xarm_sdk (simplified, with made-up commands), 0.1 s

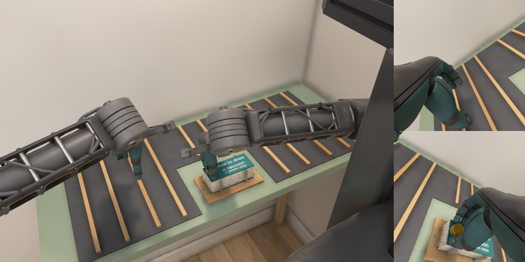R 509 23 893, 0 -1 -100, 99 -11 0, 26, tips 15 25 125, 23 66 125, 7 67 125, -10 43 56. L 536 199 947, 2 1 -100, -99 -12 -2, 61, tips 15 -9 124, 24 -85 125, 6 -85 125, -10 -40 66. Base. Camera -22 193 1469, 75 -20 -63, -31 -95 -6
right.set_servo_cartesian([508.7, 22.7, 892.7, 179.9, 0.5, 83.5])
right.set_gripper_position(230)
right.move_thumb(14.7, 25.5, 124.9)
right.move_index(23.5, 66.2, 125.0)
right.move_middle(6.8, 66.7, 125.3)
right.move_ring(-9.8, 43.2, 56.2)
left.set_servo_cartesian([536.0, 199.2, 946.8, -178.6, 0.1, -82.9])
left.set_gripper_position(537)
left.move_thumb(15.2, -9.2, 124.0)
left.move_index(23.7, -84.9, 125.4)
left.move_middle(6.5, -84.8, 125.0)
left.move_ring(-9.8, -40.3, 66.4)
base.move(0.0, 0.0, 0.0)

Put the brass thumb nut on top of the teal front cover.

right.set_servo_cartesian([508.5, 21.9, 893.9, 179.9, 0.5, 110.5])
right.set_gripper_position(288)
right.move_thumb(14.7, 22.5, 124.9)
right.move_index(23.6, 68.7, 125.2)
right.move_middle(6.8, 69.7, 125.3)
right.move_ring(-9.8, 40.2, 62.2)
left.set_servo_cartesian([536.1, 198.4, 946.9, -178.6, 0.1, -82.9])
left.set_gripper_position(540)
left.move_thumb(15.3, -8.9, 124.0)
left.move_index(23.7, -84.4, 124.7)
left.move_middle(6.5, -84.6, 124.9)
left.move_ring(-9.8, -40.3, 66.5)
